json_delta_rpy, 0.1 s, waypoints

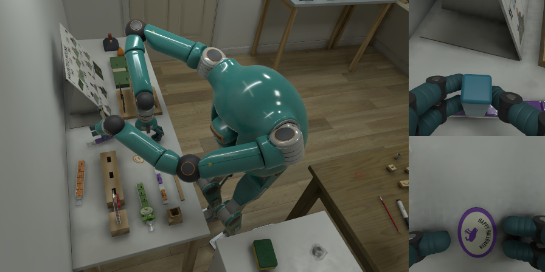R 373 -215 -1, -1 0 -100, -98 19 1, 44, tips 0 -31 129, 12 30 130, -12 30 130. L 529 -294 79, 3 -70 -71, -100 -4 0, 17, tips 0 17 145, 12 -18 146, -12 -17 146. Base. Camera 714 620 1040, -42 -53 -74, -85 51 11

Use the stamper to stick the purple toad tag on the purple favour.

{"right": {"position": {"x": -0.3, "y": -0.4, "z": -2.7}, "thumb": {"thumb_x": 0.0, "thumb_y": -0.2, "thumb_z": 0.6}, "index": {"index_x": 0.0, "index_y": -0.2, "index_z": 0.6}, "middle": {"middle_x": 0.0, "middle_y": -0.1, "middle_z": 0.4}}, "left": {"position": {"x": 0.1, "y": 1.2, "z": -9.7}, "rotation": {"roll": 0.0, "pitch": 0.0, "yaw": 0.1}, "grip": 0.02, "thumb": {"thumb_x": 0.0, "thumb_y": -26.8, "thumb_z": -13.6}, "index": {"index_x": 0.0, "index_y": 23.3, "index_z": -9.3}, "middle": {"middle_x": 0.0, "middle_y": 24.8, "middle_z": -11.8}}, "base": {"forward": 0.0, "left": -0.1, "turn_left": 0.0}}
